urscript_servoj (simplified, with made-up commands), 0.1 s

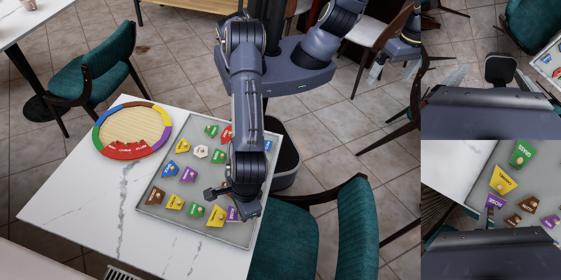R joints 3 63 -22 47 0 66 70, 643 -337 821, 0 0 -100, -99 -12 0, 11. L joints -25 15 -10 100 -18 71 21, 418 172 1025, 0 0 -100, 0 -100 0, 110. Torso joints 479. Base. Camera 944 -488 1532, -62 14 -77, 22 98 0
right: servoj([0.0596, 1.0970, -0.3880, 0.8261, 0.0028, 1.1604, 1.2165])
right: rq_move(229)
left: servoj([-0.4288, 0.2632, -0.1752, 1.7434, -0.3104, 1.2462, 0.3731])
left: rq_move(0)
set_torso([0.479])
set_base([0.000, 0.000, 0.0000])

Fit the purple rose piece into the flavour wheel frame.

right: servoj([0.0956, 0.9634, -0.3451, 1.0404, -0.0606, 1.0603, 0.9109])
right: rq_move(238)
set_base([0.000, 0.000, 0.0005])
